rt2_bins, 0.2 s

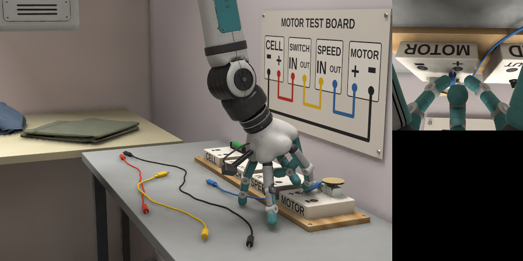R 539 -305 56, 56 -3 -83, 68 60 43, 94, tips 0 -125 123, 111 -36 129, 10 15 147, 13 -17 93, -17 -6 147. Base. Camera -40 -1259 383, 35 92 -20, 93 -36 -1

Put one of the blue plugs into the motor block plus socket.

0 129 124 129 129 132 121 105 128 128 128 128 128 128 128 128 128 128 128 128 128 128 128 128 128 128
